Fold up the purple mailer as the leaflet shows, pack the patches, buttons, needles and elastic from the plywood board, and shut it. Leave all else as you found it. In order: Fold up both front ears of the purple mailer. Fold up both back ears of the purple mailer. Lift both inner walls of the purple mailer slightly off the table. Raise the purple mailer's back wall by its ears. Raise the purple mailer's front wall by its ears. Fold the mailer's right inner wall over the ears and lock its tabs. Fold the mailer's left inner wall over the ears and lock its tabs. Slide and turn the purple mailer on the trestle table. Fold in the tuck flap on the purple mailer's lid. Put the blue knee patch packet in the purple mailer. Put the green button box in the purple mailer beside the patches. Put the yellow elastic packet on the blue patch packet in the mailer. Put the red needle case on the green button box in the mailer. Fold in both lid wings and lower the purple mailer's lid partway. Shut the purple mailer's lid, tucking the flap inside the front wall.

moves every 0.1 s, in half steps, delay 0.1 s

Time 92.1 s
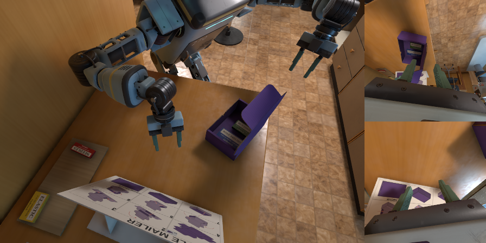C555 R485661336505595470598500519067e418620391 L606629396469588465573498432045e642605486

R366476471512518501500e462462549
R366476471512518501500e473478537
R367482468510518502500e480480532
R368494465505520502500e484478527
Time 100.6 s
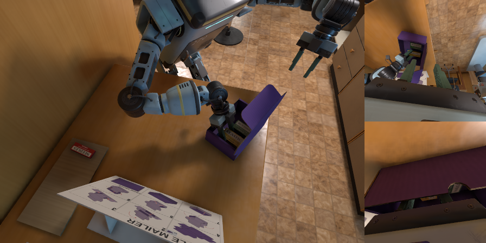C555 R550691368534589470565501576050e455646375 L606629396469588465573498432045e642605486

Re501486506 Le503488505
R497516499e502482508 Le501484506
Re502478508 Le501482506
Re503478510 Le501480506
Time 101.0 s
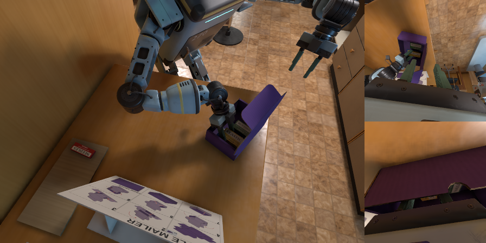C555 R550691368534589470565500576050e455642376 L606629396469588465573498432045e642602487

Re503478510 Le499480507
Re504476509 Le499478507
R497514499e504478509 L502502499e498480505
Re504480509 Le498482505
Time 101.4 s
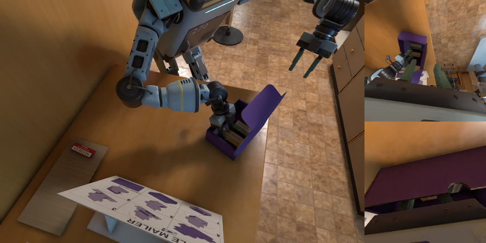C555 R550691368534589471565500576050e455636378 L606629397469588465573498432045e641597489

R497512499e506484508 L501500497e497484504
Re505490506 L501498497e497488504
hold
hold
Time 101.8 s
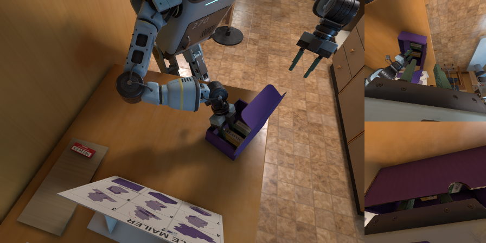C555 R550691368534589471565500576050e455632380 L606629396469588465573498432045e641594489

hold
hold
hold
hold
R497512499504502503513
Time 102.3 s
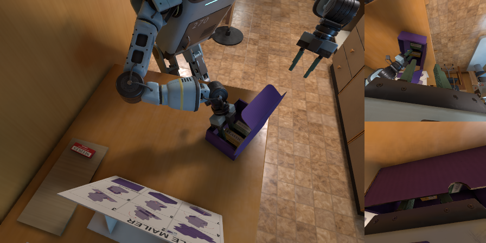C555 R550691368534589471565500576050e455632380 L606629396469588465573498432045e641594489

hold
hold
hold
R492498502 L499500498
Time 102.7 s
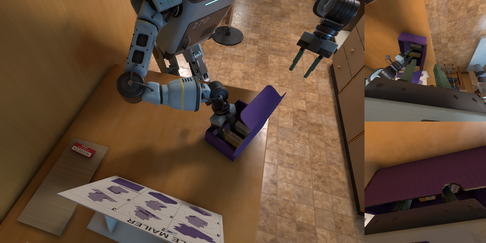C555 R551691368533590471565500576062e456632380 L606629397469588465573498432045e641594489

R481470511
R474432519
R466404525500506500500
R462412514502520499500e475458494
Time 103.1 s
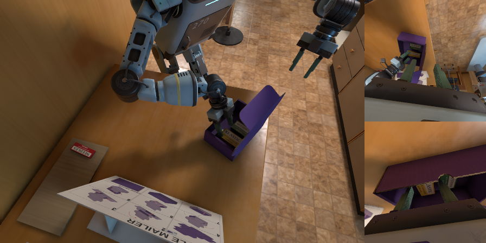C555 R546681371532590471566500575063e452629379 L606629396469588465573498432045e641594489

R465442483504542498500
R469472459505560497500
R473490449505566497500
R474496446505568497500
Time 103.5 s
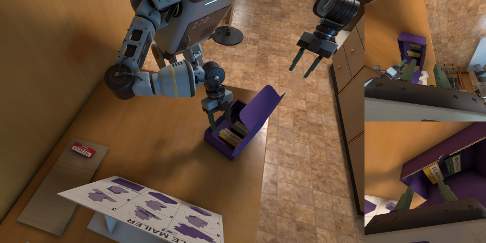C555 R539670367523591464588497548063e449624378 L606629396469588465573498432045e641593489

R477496447504568498500
R473498449504568498500e520502495
R467498449505568496500e513498496
R450500460505566496500e496498500
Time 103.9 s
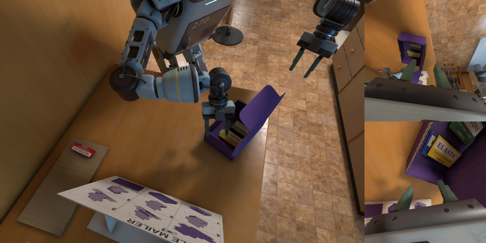C555 R533670355504592461600494498063e453625378 L606629396469588465573498432045e641593489

R422504471504564498500e468494507
R391504481504560498500
R368506492504558498500
R355510498504556498500
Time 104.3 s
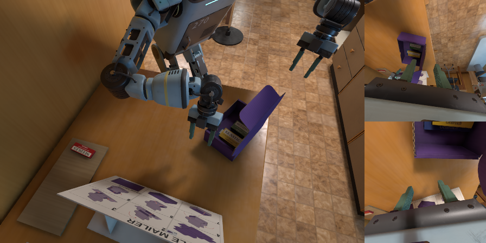C555 R514671349488593465588493452063e447623379 L606629396469588465573498432045e641593489

R352510502503554496500
R350508501503556496500
R352508502505556497500
R354508501505554497500
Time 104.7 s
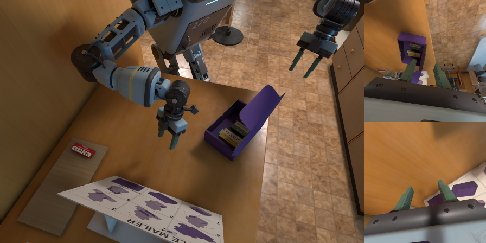C555 R481673349478594475560493420063e424612388 L606629396469588465573498432045e641593489

R354508501504554498500
R355508503504556498500
R355508503505556497500e462434549
R355506503505554496500
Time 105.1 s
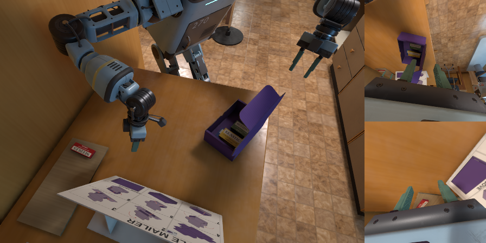C555 R449675349472595489522496403063e411595399 L606629396469588465573498432045e641593489

R355508503503556496500
R357508502504556498500
R359508501505554497500
R379516502504546498500
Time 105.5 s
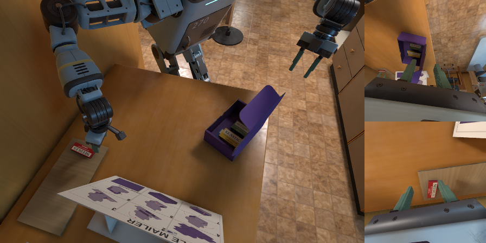C555 R418677349473596504480499402063e406585407 L606629396469588465573498432045e641593489

R417534502502532499500
R456538501500516500500
R485522501
hold
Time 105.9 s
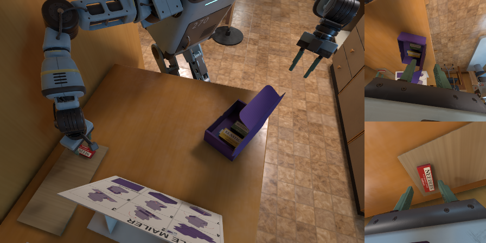C555 R402683349475596511460500408063e406586406 L606629396469588465573498432045e641593489

hold
R500500500
R497508499500500500489
R495524498
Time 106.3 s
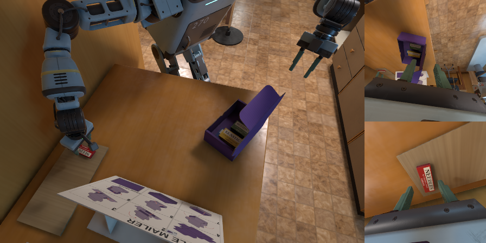C555 R402683349475596511460500408062e406586406 L606629396469588465573498432045e641593489

R496534497
R496534497
R497530499
R500526500
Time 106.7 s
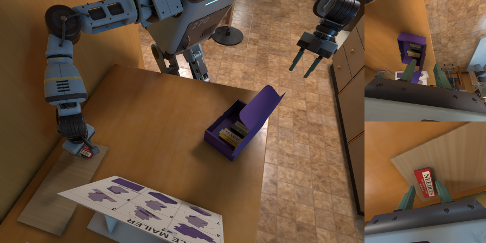C555 R401690349475596511460500408052e407590404 L606629396469588465573498432045e641593489

R500518500
R501510502
hold
hold
R500506500500500500460
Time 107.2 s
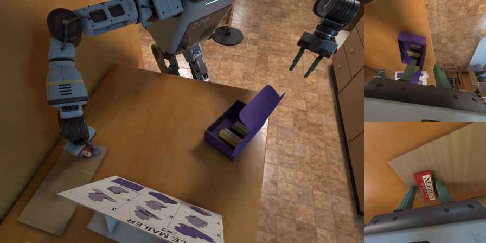C555 R401692349475596511460500408051e408592403 L606629396469588465573498432045e641593489

R500506500500500500460
R500506500500498500460
R497506499501498502490
R497494499501500502490
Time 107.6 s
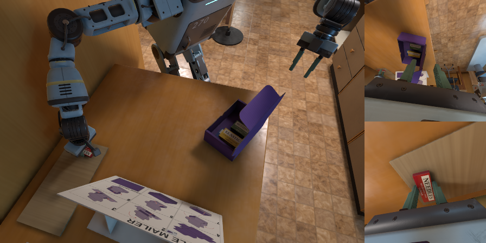C555 R401692349475596511460500408034e408592403 L606629397469588465573498432045e641593489

R499472498500500500490
R508444498500498500500
R529424500500490500500
R560430500500478500500e489472523
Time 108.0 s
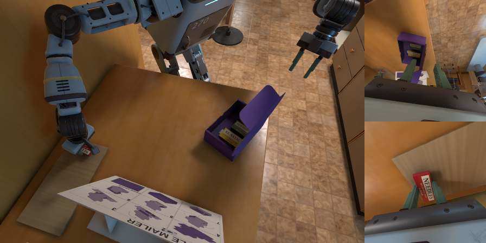C555 R402686348475596511461500408034e407588405 L606629396469588465573498432045e641593489

R601458498502462499500
R630484498502450499500
R640494497502446499500
R640492497502446499500
